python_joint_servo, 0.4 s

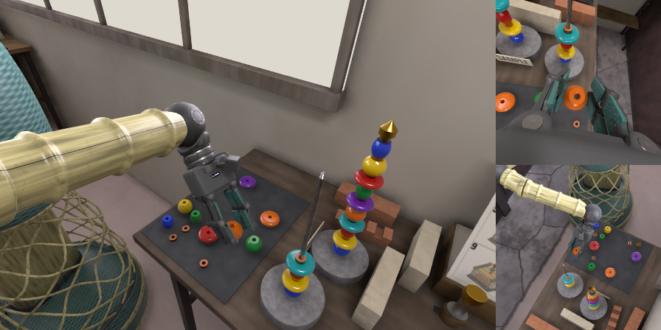R joints 110 23 72 110 66 91 -66, 767 1 166, 59 -29 -75, -44 -90 1, 40. Torso joints 557. Camera 895 -329 605, -24 75 -61, 94 33 3
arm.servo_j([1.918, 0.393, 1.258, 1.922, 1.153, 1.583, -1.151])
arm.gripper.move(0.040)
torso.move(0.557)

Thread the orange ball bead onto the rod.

arm.servo_j([2.006, 0.400, 1.326, 1.843, 1.252, 1.614, -1.278])
arm.gripper.move(0.034)
